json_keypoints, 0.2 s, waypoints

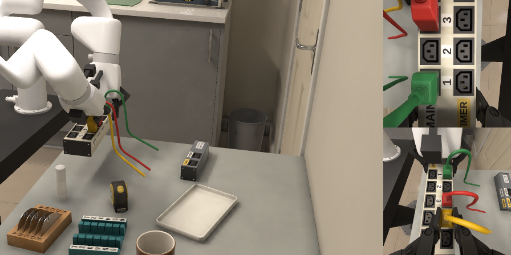R 409 3 189, -4 70 -71, 100 7 1, 21. L 378 156 130, 2 -34 -94, -100 -6 0, 75. Camera 875 -1125 711, -15 90 -41, 98 19 5
{"right": {"points": [413.1, -81.9, 274.3, 388.2, 1.2, 188.9, 428.9, 3.9, 189.4]}, "left": {"points": [375.7, 196.5, 242.6, 330.8, 152.7, 129.9, 425.2, 158.7, 129.7]}}

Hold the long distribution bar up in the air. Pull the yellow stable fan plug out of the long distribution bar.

{"right": {"points": [421.7, -88.4, 270.4, 402.6, 0.1, 191.0, 422.6, 1.5, 190.2]}, "left": {"points": [375.7, 198.5, 244.6, 336.1, 153.7, 132.2, 420.7, 159.0, 132.3]}}
